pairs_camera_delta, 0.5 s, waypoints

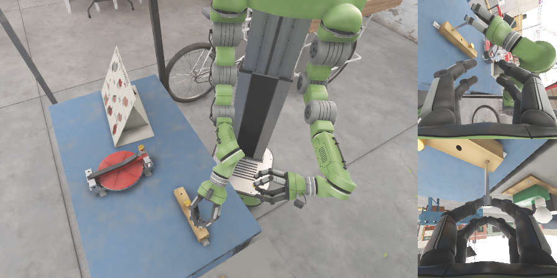R -32 280 822, -40 91 13, 86 42 -28, 11, tips 18 -13 145, 18 14 145, -18 5 142, -18 -5 142. L 171 164 842, -97 6 25, -18 -85 -49, 36, tips 18 26 147, 18 -26 147, -18 -26 147, -18 26 147. Base. Camera 1768, 4 -61 -79

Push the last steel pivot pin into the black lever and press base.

R: position x=+10 y=-76 z=-22 rotation rx=+0.1 ry=+7.0 rz=+1.4 grip=-11 thumb thumb_x=+0 thumb_y=+27 thumb_z=-16 index index_x=+0 index_y=-37 index_z=-23 middle middle_x=+0 middle_y=-28 middle_z=-19 ring ring_x=+0 ring_y=+27 ring_z=-18 | L: position x=+0 y=+0 z=+0 grip=-1 thumb thumb_x=+0 thumb_y=+0 thumb_z=+0 index index_x=+0 index_y=+0 index_z=+0 middle middle_x=+0 middle_y=-1 middle_z=+0 ring ring_x=+0 ring_y=+1 ring_z=+0 | base forward=+0 left=+0 turn_left=+0.0
